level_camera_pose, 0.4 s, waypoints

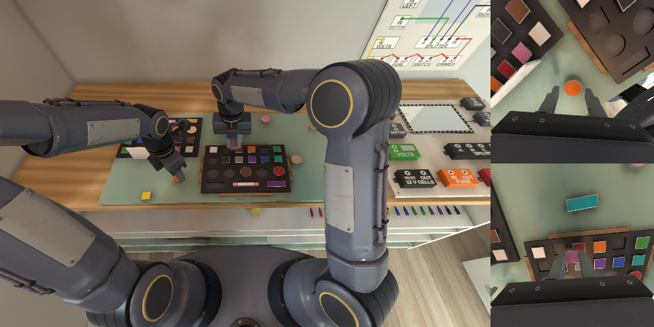R -37 552 443, 1 100 0, 100 -1 1, 25. L -215 566 338, 1 100 0, 72 0 -70, 48. Base. Head -1 56. Camera 611, 0 83 55, 100 0 0
R491638361501600500600499501025 L446641334501600500572500430048 B500500500 E500500

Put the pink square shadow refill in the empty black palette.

R483641361500600500600500501019 L446641334500600500572500430048
